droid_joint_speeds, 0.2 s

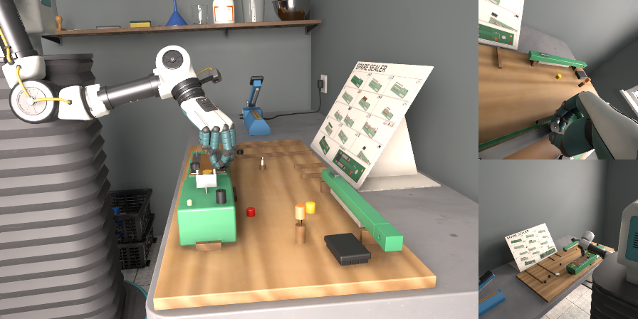R joints 8 8 94 -21 -79 53, 457 -356 91, -1 1 -100, 61 -79 -1, 8, tips 15 35 124, 23 61 125, 6 55 124, -10 42 56, -22 42 51. Torso joints 397. Base. Camera 378 -1151 315, 15 95 -27, 99 -17 -5

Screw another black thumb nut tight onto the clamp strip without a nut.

[0.59, -0.29, -0.84, -0.77, -0.93, 1.81, 1.00, 0.000, 0.000, 0.000, 0.000, 0.000, 0.000, 0.000, 0.000, 0.000, 0.000, 0.000, 0.000, 0.000, 0.000, 0.000, 0.000, 0.000, 0.000, 0.00]
